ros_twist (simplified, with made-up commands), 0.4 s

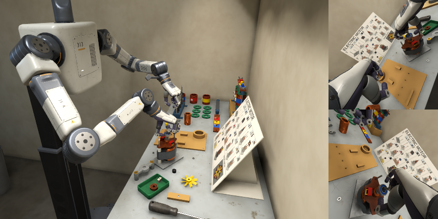R 470 24 132, 6 -8 -100, 86 51 2, 30, tips 16 15 107, 16 77 108, 7 43 70, -10 41 62, -22 40 55. L 437 250 178, 0 0 -100, -87 50 0, 10, tips 17 -29 106, 17 -65 108, 6 -44 74, -10 -40 66, -22 -39 59. Base. Camera 668 -846 644, -22 89 -39, 97 24 -1

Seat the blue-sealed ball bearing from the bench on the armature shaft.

right_twist: {linear: {x: 0.000, y: -0.001, z: 0.056}, angular: {x: 0.00, y: 0.00, z: 0.00}}
right_gripper: {position: 0.028}
right_thumb: {thumb_x: 0.000, thumb_y: 0.000, thumb_z: 0.000}
right_index: {index_x: 0.000, index_y: -0.003, index_z: 0.000}
right_middle: {middle_x: 0.000, middle_y: 0.000, middle_z: 0.003}
right_ring: {ring_x: 0.000, ring_y: 0.001, ring_z: 0.003}
right_little: {little_x: 0.000, little_y: 0.000, little_z: 0.003}
left_twist: {linear: {x: 0.000, y: 0.000, z: 0.000}, angular: {x: 0.00, y: 0.00, z: 0.00}}
left_gripper: {position: 0.011}
left_thumb: {thumb_x: 0.000, thumb_y: 0.000, thumb_z: 0.000}
left_index: {index_x: 0.000, index_y: 0.000, index_z: 0.000}
left_middle: {middle_x: 0.000, middle_y: 0.000, middle_z: 0.000}
left_ring: {ring_x: 0.000, ring_y: 0.000, ring_z: 0.000}
left_little: {little_x: 0.000, little_y: 0.000, little_z: 0.000}
cmd_vel: {linear: {x: 0.000, y: 0.000}, angular: {z: 0.000}}
